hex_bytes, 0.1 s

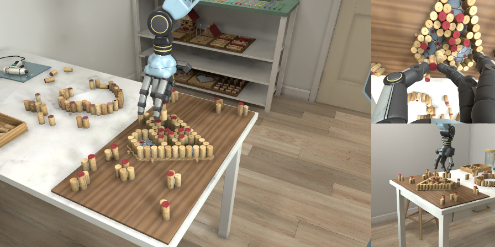R -68 574 1043, -1 100 -2, -43 -2 -90, 16, tips 0 -21 176, 30 95 176, 0 19 178, -30 95 177. Camera 722, 1 54 84, 100 -2 0

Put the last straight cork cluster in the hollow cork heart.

7F095480D7FB7FD6E4FCD800800800800800800800800800800800800
